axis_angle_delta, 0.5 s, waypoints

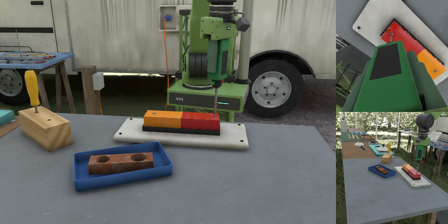R 657 184 202, -1 -2 -100, 91 -42 0, 41. Base. Camera 1456 319 383, -88 -31 -35, -33 95 -1

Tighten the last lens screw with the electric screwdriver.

position: 0.0 0.0 0.1; rotation: 0.67 0.30 -0.68 0.7; gripper: 3.2
base: 0.0 0.0 0.0
